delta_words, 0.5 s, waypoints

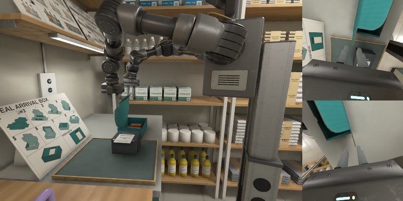R -151 179 1149, -8 99 -11, -98 -6 19, 26. L -199 185 847, 2 99 14, 99 0 -15, 26. Base. Camera 396, 0 18 98, 100 -1 0

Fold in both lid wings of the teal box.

R left 11 down 35 away 1 tipaway 1 ccw 3 tipleft 2 L left 2 down 29 away 8 ccw 1 B500500500
